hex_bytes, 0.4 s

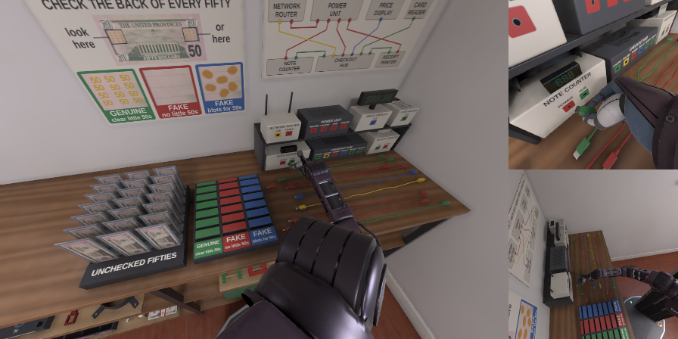R 181 541 564, -57 66 48, 72 14 68, 5, tips 13 27 104, 13 50 105, 6 38 53, -8 35 47, -18 35 42. Base. Head -52 45. Camera 623, 0 71 71, 100 0 0

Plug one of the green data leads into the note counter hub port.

7518C17E94F775D9EDFFF8098537D580D7A17D28008008007F48097F7800800800800800800800800
